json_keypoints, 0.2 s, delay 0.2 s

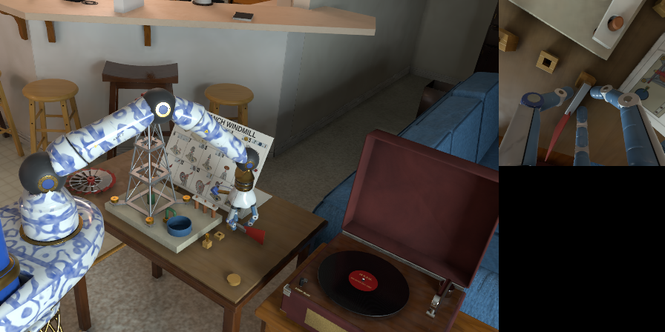R 482 -375 40, 2 5 -100, 97 -24 1, 32, tips 0 -24 146, 21 12 146, -21 12 147. Base. Camera -702 -831 1009, 81 30 -51, 39 -92 8
{"arm": {"points": [479.9, -381.2, 160.1, 457.4, -369.2, 40.1, 507.5, -381.8, 40.5], "thumb": [0.0, -23.8, 146.5], "index": [20.6, 11.8, 146.2], "middle": [-20.6, 12.2, 146.6]}, "base": [0.0, 0.0, 0.000]}

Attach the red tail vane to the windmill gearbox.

{"arm": {"points": [479.9, -381.3, 160.2, 463.6, -370.8, 40.2, 501.3, -380.3, 40.6], "thumb": [0.0, -15.9, 146.5], "index": [14.9, 8.9, 146.2], "middle": [-14.1, 8.6, 146.6]}, "base": [-0.2, -0.2, 0.000]}
